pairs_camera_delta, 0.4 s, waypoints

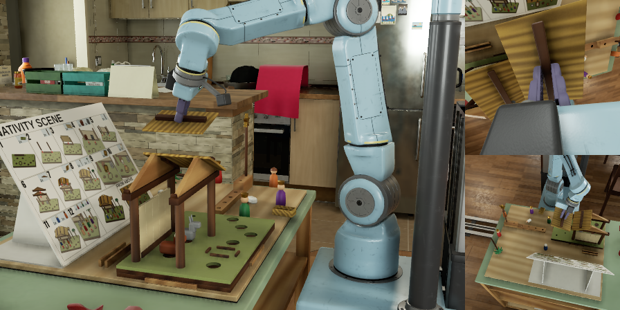R -115 -86 1210, -25 82 52, 29 -45 84, 13. Base. Camera 446, 0 -98 -21

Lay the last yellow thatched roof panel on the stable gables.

position x=-6 y=+32 z=-142 rotation rx=+5.8 ry=+0.0 rz=-1.6 grip=-13 | base forward=+0 left=+0 turn_left=+0.0
